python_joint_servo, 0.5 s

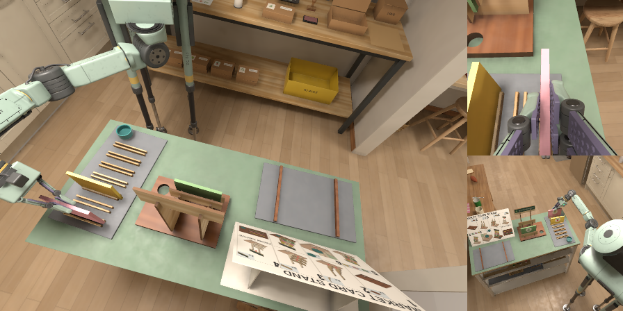R joints 63 89 -65 61 -66 93 -60, 826 -220 141, 29 59 -75, 90 -44 0, 9. Torso joints 619. Base. Camera 1077 134 762, -49 17 -85, 16 98 10
arm.servo_j([1.093, 1.547, -1.129, 1.068, -1.159, 1.618, -1.052])
arm.gripper.move(0.009)
torso.move(0.619)
base.move(0.000, 0.000, 0.000)

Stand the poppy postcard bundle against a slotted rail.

arm.servo_j([1.114, 1.634, -1.067, 1.264, -1.089, 1.618, -0.823])
arm.gripper.move(0.006)
